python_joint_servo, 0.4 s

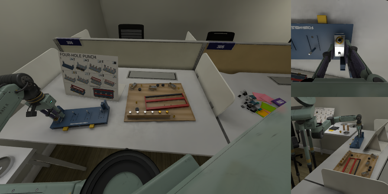R joints -71 95 87 86 -95 -94 7, 730 272 51, 0 0 -100, 37 93 0, 26. Torso joints 566. Base. Head -28 48. Camera 225 -37 544, 59 -31 -74, -47 -88 0
arm.servo_j([-1.248, 1.665, 1.512, 1.495, -1.661, -1.635, 0.121])
arm.gripper.move(0.026)
torso.move(0.566)
base.move(0.000, 0.000, 0.000)
head.move(-0.488, 0.838)

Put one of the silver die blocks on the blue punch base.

arm.servo_j([-1.248, 1.664, 1.513, 1.496, -1.660, -1.634, 0.121])
arm.gripper.move(0.041)
